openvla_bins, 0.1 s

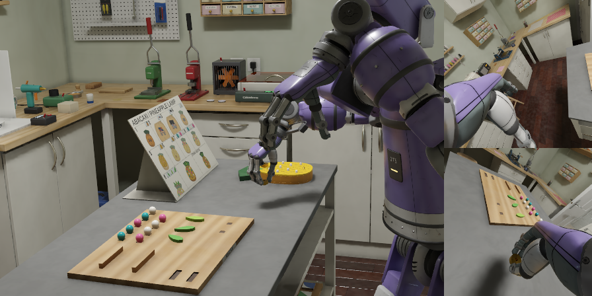R 129 96 2028, 4 97 25, -88 15 -46, 18, tips 15 29 124, 24 62 126, 7 63 125, -10 43 56. L 129 -19 1160, 4 97 26, 93 -13 35, 96, tips 15 12 123, 21 -106 124, 4 -106 125, -13 -107 122. Base. Camera 1569, -4 -96 -26

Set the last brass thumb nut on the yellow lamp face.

140 122 147 128 138 130 9 128 129 128 128 128 128 128 127 127 128 128 128 128 128 128 128 128 128 255 128 128 128 128 128 128 128 128 128 128 128 128 128 128 128
